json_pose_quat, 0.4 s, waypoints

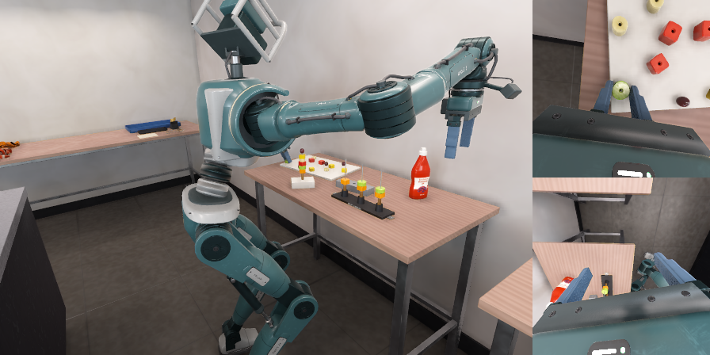R 468 -408 306, 0 0 -100, -87 -50 0, 110. L 371 542 28, 42 7 -91, 18 -98 0, 30. Base. Camera -161 -979 518, 24 91 -34, 96 -28 -6
{"right": {"position": [0.468, -0.408, 0.306], "rotation": [0.001, -0.865, 0.501, 0.001], "gripper": 0.110}, "left": {"position": [0.371, 0.542, 0.028], "rotation": [0.018, -0.972, -0.088, -0.217], "gripper": 0.030}, "base": [0.000, 0.000, 0.000]}

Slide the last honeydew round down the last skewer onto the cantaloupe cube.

{"left": {"position": [0.372, 0.537, 0.043], "gripper": 0.029}}
